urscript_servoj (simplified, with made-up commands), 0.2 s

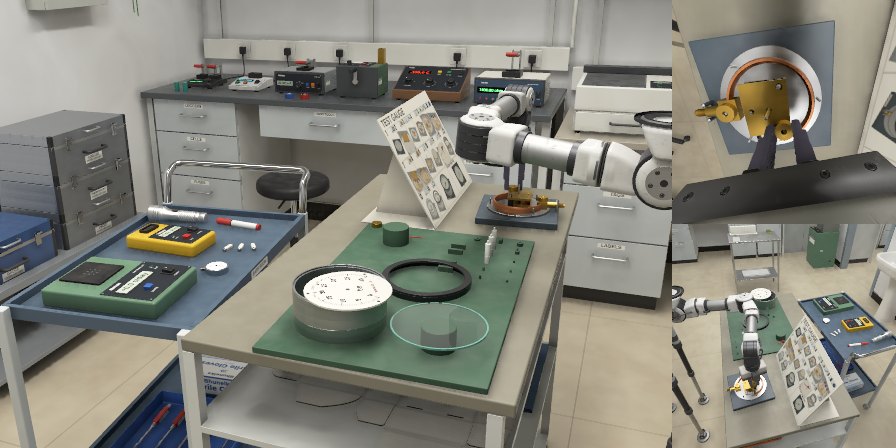R joints 5 95 87 95 85 92 160, 562 -429 71, -1 0 -100, 98 17 -1, 22. Torso joints 616. Base. Camera 341 1399 632, 34 -87 -35, -93 -36 -2
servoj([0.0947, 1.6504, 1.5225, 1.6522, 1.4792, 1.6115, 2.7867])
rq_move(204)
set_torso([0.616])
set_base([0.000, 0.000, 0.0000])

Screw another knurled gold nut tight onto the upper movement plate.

servoj([0.0928, 1.6492, 1.5237, 1.6529, 1.4809, 1.6107, 2.7873])
rq_move(255)
set_base([0.000, 0.000, 0.0001])
